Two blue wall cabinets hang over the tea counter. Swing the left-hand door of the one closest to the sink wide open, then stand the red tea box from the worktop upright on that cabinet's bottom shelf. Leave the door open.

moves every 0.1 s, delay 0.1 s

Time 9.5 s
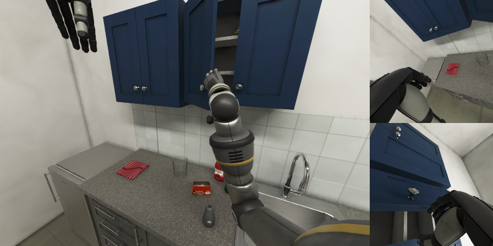C518 R532504385550500586433436539040t513513604i518566606m504566605r490566602l477568592e548590321 L457484316500600500548500412081t513510603i518411604m503411605r489410602l476412586e423471238

R531505522499481500500
R528505530499482501500
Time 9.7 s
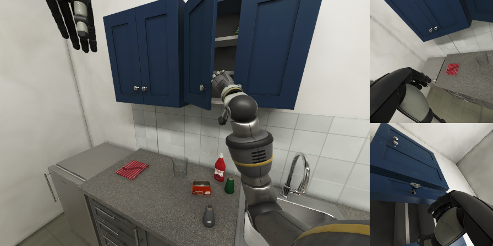C518 R538505387538499593428436529040t513513604i518566606m504566605r490566602l477568592e559590318 L457484316500600500548500412081t513510603i518411604m503411605r489410602l476412586e423471238

R520505534500482501500
R507504533500482500500
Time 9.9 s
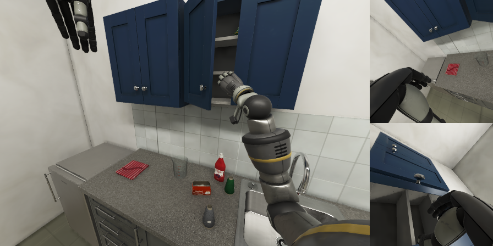C518 R544506394525500597425436519040t513513604i518566606m504566605r490566602l477568592e571588316 L457484316500600500548500412081t513510603i518411604m503411605r489410602l476412586e423471238

R496504528500483500500
R483504516500487501500
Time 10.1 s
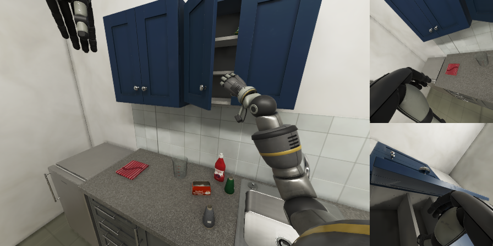C518 R546507402511500599423436509040t513513604i518566606m504566605r490566602l477568592e580582314 L457484316500600500548500412081t513510603i518411604m503411605r489410602l476412586e423471238

R471503502500491501500
R462504491500497500500
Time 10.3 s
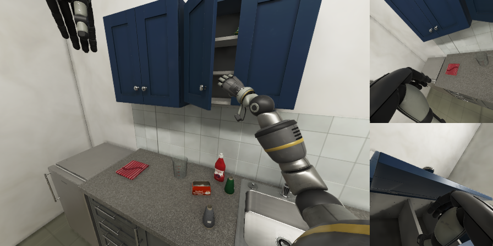C518 R542508406501500600423436501040t513513604i518566606m504566605r490566602l477568592e584578314 L457484316500600500548500412081t513510603i518411604m503411605r489410602l476412586e423471238

R458506485500502500500e457524510
R456506485500504500500e448526510
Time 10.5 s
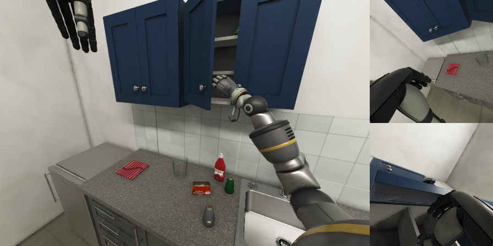C518 R534509404498500600423436498040t513513604i518565606m504566605r490566602l477568592e580580316 L457484316500600500548500412081t513510603i518411604m503411605r489410602l476412586e423471238

R457505487500506500500
R457506489500506500500
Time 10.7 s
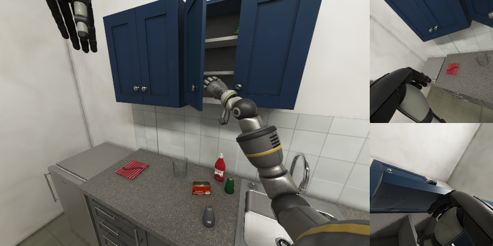C518 R525510401501500600423436501040t513513604i518565606m504566605r490566602l477568592e569586318 L457484316500600500548500412081t513510603i518411604m503411605r489410602l476412586e423471238

R455506492500506500500
R455506495500506500500
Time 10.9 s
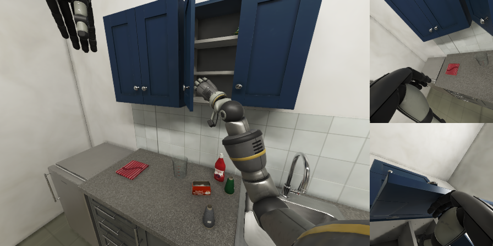C518 R515511398506500600423436504040t513513604i518565606m504566605r490566602l477568592e557590319 L457484316500600500548500412081t513510603i518411604m503411605r489410602l476412586e423471238

R455506497500505500500
R455507501500505500500
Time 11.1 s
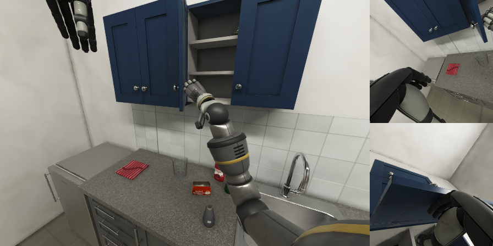C518 R505513397510500599424436508040t513513604i518565606m504566605r490566602l477568592e545592319 L457484316500600500548500412081t513510603i518411604m503411605r489410602l476412586e423471238

R456506504500506500500
R458506508500505500500e459496495
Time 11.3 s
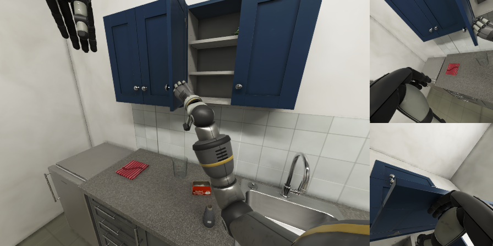C518 R496514397514500599424436511040t513513604i518565606m504566605r490566602l477568592e534593318 L457484316500600500548500412081t513510603i518411604m503411605r489410602l476412586e423471238

R461505510500505500500e473492499
R468505510500504500500e483491502
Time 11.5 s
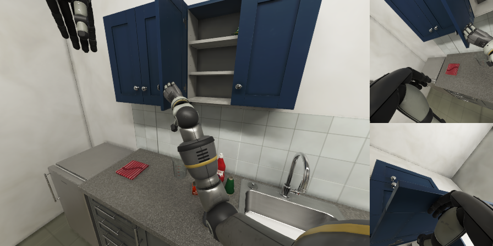C518 R486516399518500598425436514040t513513604i518565606m504566605r490566602l477568592e525593317 L457484316500600500548500412081t513510603i518411604m503411605r489410602l476412586e423471238

R476504510500503500500e488492502
R483503508500502500500e492493502
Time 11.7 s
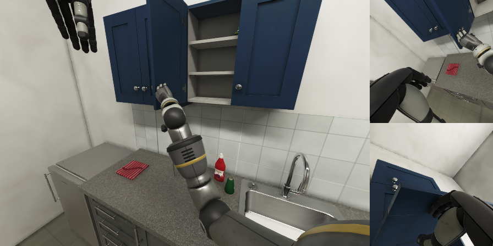C518 R479517401521500598425436517040t513513604i518565606m504566605r490566602l477568592e520591318 L457484316500600500548500412081t513510603i518411604m503411605r489410602l476412586e423471238

R488502505500502499500e494495502
R494501503e497497501
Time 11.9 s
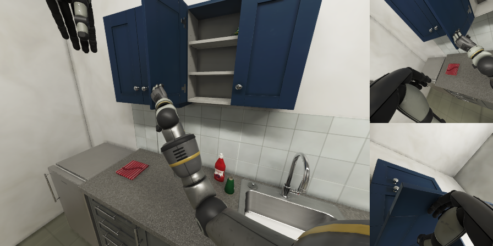C518 R475518403523500597426436518040t513513604i518565606m504566605r490566602l477568592e518589318 L457484316500600500548500412081t513510603i518411604m503411605r489410602l476412586e423471238

R498500501500500500500
hold
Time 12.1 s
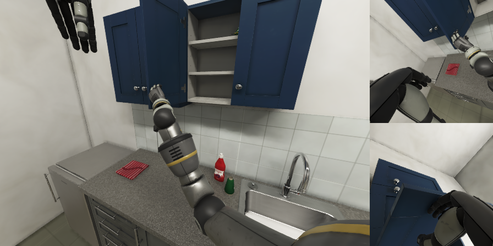C518 R473518404524500597425436519040t513513604i518565606m504566605r490566602l477568592e517588318 L457484316500600500548500412081t513510603i518411604m503411605r489410602l476412586e423471238

hold
R504505497499501500500t500499500i500502500m500501500r500501500l500502500e509503501
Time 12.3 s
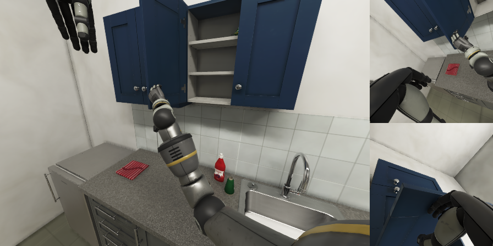C518 R473518404524500597426436519040t513513604i518565606m504566605r490566602l477568592e517588318 L457484316500600500548500412081t513510603i518411604m503411605r489410602l476412586e423471238

R509512493498502500500t500495500i500505500m500505500r500505500l500505500e518507501
R516523490496505499500t500492500i500508500m500508500r500508500l500507500e524513498
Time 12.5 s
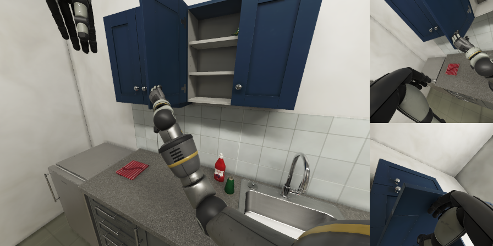C518 R474519402525501597426436520041t512512604i518566606m504566605r490567602l477569592e519589318 L457484316500600500548500412081t513510603i518411604m503411605r489410602l476412586e423471238

R520532488494509499500t500489500i500510500m500510500r500510500l500507499e519518491
R519537491491512499500t500489500i500511500m500511500r500511500l500507498e507519486
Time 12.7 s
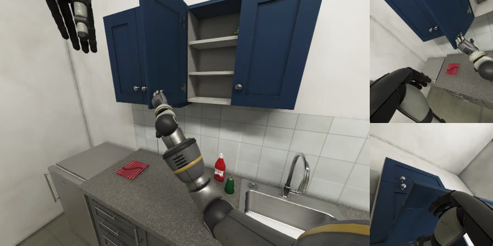C518 R478525400530504595426438526052t512507604i518571606m503572605r490572602l477574592e524591318 L457484316500600500548500412081t513510603i518411604m503411605r489410602l476412586e423471238

R516538496490514499500t500488500i500509500m500511500r500511500l500509496e505513490
R513538501489515499500i500507500m500508500r500508500e502508493
